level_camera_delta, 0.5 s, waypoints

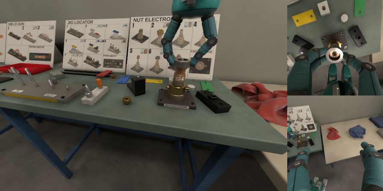R 355 -192 -132, 34 59 74, 91 -2 -40, 126, tips 0 -75 146, 12 74 147, -12 74 147. L 104 54 271, 0 100 0, 86 0 -52, 35, tips 0 26 145, 12 -26 146, -12 -26 147. Base. Head 37 31. Camera 182, 0 52 85, 100 0 0

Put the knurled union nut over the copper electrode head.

Rt500500500i500500500m500500500 L500512500500500500485t500483495i500513496m500514496 B500500500 E499500
